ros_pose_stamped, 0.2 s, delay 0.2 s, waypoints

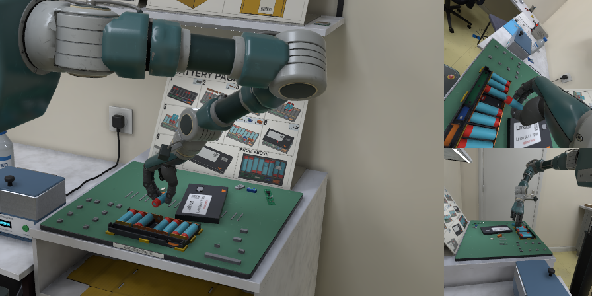R 393 -135 74, 12 -3 -99, 19 98 -1, 13, tips 15 33 124, 23 62 125, 6 61 125, -10 43 56, -22 42 51. Base. Camera -780 -726 677, 88 34 -34, 37 -93 4
pose: {position: {x: 0.3930, y: -0.1348, z: 0.0745}, orientation: {x: 0.095, y: 0.994, z: -0.011, w: 0.060}}
gripper: {position: 0.0135}
thumb: {thumb_x: 0.0148, thumb_y: 0.0329, thumb_z: 0.1240}
index: {index_x: 0.0232, index_y: 0.0615, index_z: 0.1248}
middle: {middle_x: 0.0058, middle_y: 0.0613, middle_z: 0.1249}
ring: {ring_x: -0.0100, ring_y: 0.0432, ring_z: 0.0558}
little: {little_x: -0.0220, little_y: 0.0421, little_z: 0.0509}
base: {forward: 0.0000, left: 0.0000, turn_left: 0.000}

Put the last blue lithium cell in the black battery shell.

pose: {position: {x: 0.3510, y: -0.1324, z: 0.0645}, orientation: {x: -0.007, y: 0.998, z: -0.004, w: 0.063}}
gripper: {position: 0.0009}
thumb: {thumb_x: 0.0163, thumb_y: 0.0454, thumb_z: 0.1199}
index: {index_x: 0.0223, index_y: 0.0549, index_z: 0.1229}
middle: {middle_x: 0.0055, middle_y: 0.0554, middle_z: 0.1226}
ring: {ring_x: -0.0102, ring_y: 0.0434, ring_z: 0.0557}
little: {little_x: -0.0217, little_y: 0.0421, little_z: 0.0508}
base: {forward: -0.0001, left: -0.0004, turn_left: 0.000}
